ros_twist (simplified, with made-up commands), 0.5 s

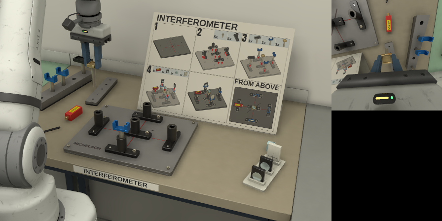R 614 77 141, 0 0 -100, 19 98 1, 28. Base. Camera -489 -426 670, 84 21 -50, 25 -97 1

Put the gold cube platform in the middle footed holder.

twist: {linear: {x: -0.173, y: -0.206, z: 0.012}, angular: {x: 0.00, y: 0.00, z: 0.14}}
gripper: {position: 0.019}
cmd_vel: {linear: {x: 0.000, y: 0.000}, angular: {z: 0.000}}
